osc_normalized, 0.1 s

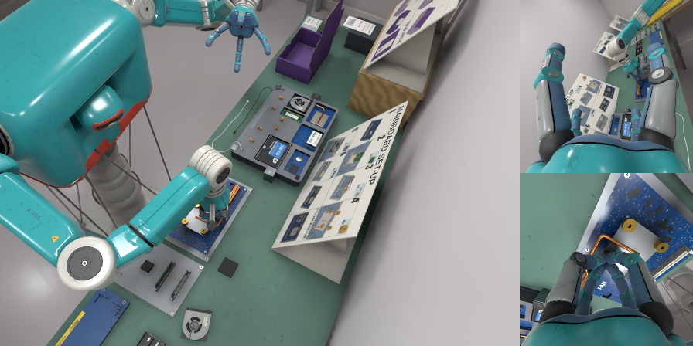R 457 -85 43, 0 -1 -100, -94 34 -1, 3, tips 0 -8 121, 9 0 122, 0 9 121, -10 0 122. L 379 231 316, 31 -95 -7, -95 -31 4, 126, tips 0 73 123, 73 0 123, 0 -73 123, -73 0 123. Base. Camera 662 -440 866, -14 53 -84, 92 37 8

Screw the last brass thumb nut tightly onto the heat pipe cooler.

[-0.001, 0.005, 0.001, 0.001, -0.002, -0.309, 1.00, 0.000, 0.000, 0.000, 0.000, 0.000, 0.000, 0.000, 0.000, 0.000, 0.000, 0.000, 0.000, 0.000, 0.000, 0.000, 0.000, 0.000, 0.000, -1.00, 0.000, 0.000, 0.000, 0.000, 0.000, 0.000, 0.000, 0.000, 0.000, 0.000, 0.000, 0.000, 0.000, 0.000, 0.000]
